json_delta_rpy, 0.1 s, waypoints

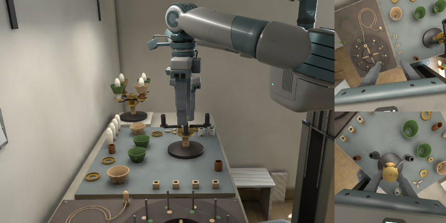R 518 -34 174, 0 0 -100, 50 -87 0, 58. L 595 300 294, 0 0 -100, -36 -93 0, 70. Base. Camera 760 1056 564, -15 -94 -31, -99 16 -3

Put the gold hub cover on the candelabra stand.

{"right": {"position": {"x": -0.5, "y": -1.3, "z": -6.3}, "rotation": {"roll": 0.0, "pitch": 0.0, "yaw": -0.1}, "grip": 0.37}, "left": {"rotation": {"roll": 0.0, "pitch": 0.1, "yaw": 0.0}}, "base": {"forward": -0.3, "left": 0.0, "turn_left": 0.0}}
